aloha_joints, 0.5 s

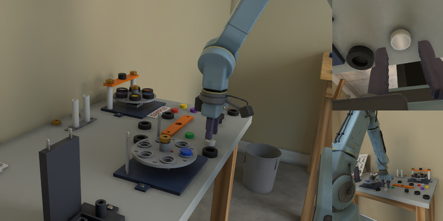R joints -12 29 0 126 -6 28 4, 453 84 36, 1 1 -100, -1 -100 -1, 34. Torso joints 506. Base. Camera 224 867 367, 39 -86 -32, -90 -43 5
[-0.213, 0.500, -0.006, 2.204, -0.110, 0.495, 0.074, 0.47, 0.506, 0.000, 0.000, 0.000]

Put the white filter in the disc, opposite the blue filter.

[-0.226, 0.539, -0.022, 2.211, -0.107, 0.449, 0.093, 0.29, 0.506, 0.000, 0.000, 0.000]
